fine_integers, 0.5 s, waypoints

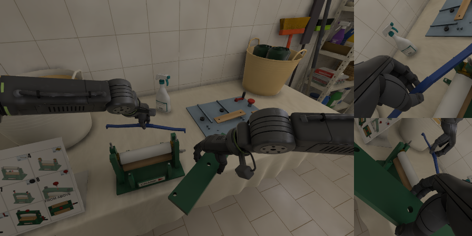R 391 -112 281, 0 0 -100, 68 73 0, 52, tips 13 7 105, 21 72 105, 5 72 105, -9 36 47, -19 35 43. L 572 82 281, 0 0 -100, -98 20 0, 7, tips 14 -30 104, 20 -50 105, 5 -49 105, -9 -36 47, -18 -35 43. Base. Camera 138 -2 661, 77 -6 -63, -7 -100 0
39134,-11182,28150,11512,29204,-57,5197,1346,697,10458,2073,7157,10531,526,7150,10499,-896,3627,4726,-1852,3474,4288,57200,8226,28106,-19884,24299,-41,740,1360,-2965,10407,1993,-5003,10484,503,-4927,10461,-891,-3592,4713,-1847,-3512,4301,0,0,0

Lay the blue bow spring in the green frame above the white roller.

39315,-11639,28180,11635,29193,5,3751,1511,4099,9660,1897,5437,10321,511,5542,10101,-820,3566,4716,-1793,3381,4379,57388,7777,28105,-19870,24279,20,0,1494,-4263,9923,1905,-4488,10307,516,-4358,10193,-909,-3618,4702,-1787,-3418,4287,-522,869,41
